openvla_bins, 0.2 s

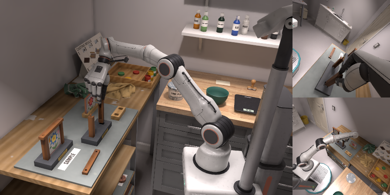R -243 11 1578, -7 89 45, -32 41 -86, 3, tips 21 47 177, 23 80 179, 9 64 91, -14 61 82, -31 58 74. Base. Camera 981, 6 -87 -48

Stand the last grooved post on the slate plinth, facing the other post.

129 129 130 127 126 128 1 128 128 128 128 128 128 128 127 129 128 127 128 128 128 129 128 128 128
